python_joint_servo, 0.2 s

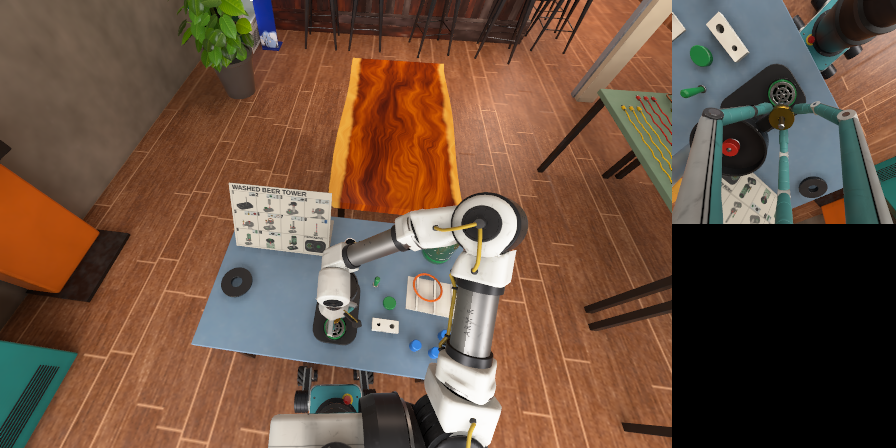R joints 135 12 -133 125 -66 45 159, 322 -1 191, -1 0 -100, -30 95 1, 38, tips 0 -27 199, 19 11 199, -24 13 199. Torso joints 303. Base. Camera 109 -6 1114, 53 -1 -85, -2 -100 0
arm.servo_j([2.361, 0.217, -2.326, 2.189, -1.153, 0.781, 2.783])
arm.gripper.move(0.038)
arm.move_thumb(0.000, -0.027, 0.199)
arm.move_index(0.019, 0.011, 0.199)
arm.move_middle(-0.024, 0.013, 0.199)
torso.move(0.303)
base.move(0.000, 0.000, 0.000)

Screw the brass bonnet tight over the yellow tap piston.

arm.servo_j([2.305, 0.256, -2.264, 2.187, -1.221, 0.853, 2.303])
arm.gripper.move(0.043)
arm.move_index(0.021, 0.012, 0.199)
arm.move_middle(-0.026, 0.015, 0.199)
